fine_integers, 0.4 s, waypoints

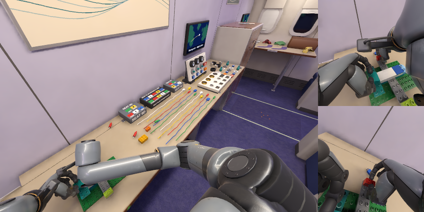R 560 -1 825, 4 6 -100, 100 -9 4, 4, tips 17 31 107, 25 57 108, 6 45 63, -14 42 57. L 461 66 860, -7 -50 -86, -99 -10 14, 2, tips 17 -33 107, 25 -60 109, 6 -44 75, -13 -40 66. Base. Head -38 38. Camera 114 -53 1390, 62 -49 -61, -62 -79 0
56025,-138,82502,-23027,-21114,-1092,356,1686,3076,10707,2486,5689,10798,560,4477,6347,-1350,4233,5678,46126,6627,85958,20107,-17622,3942,194,1740,-3348,10749,2515,-6017,10896,560,-4367,7515,-1311,-4022,6645,0,0,0,-6628,6622

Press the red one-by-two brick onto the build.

55982,-15,81778,-22987,-21086,-910,0,2076,4845,9936,2387,4024,9695,560,4427,6409,-1328,4159,5704,46169,6560,85268,20049,-17596,3801,500,1740,-3047,10948,2510,-6174,11015,560,-4350,7513,-1312,-4025,6693,-2,0,-2,-6618,6623
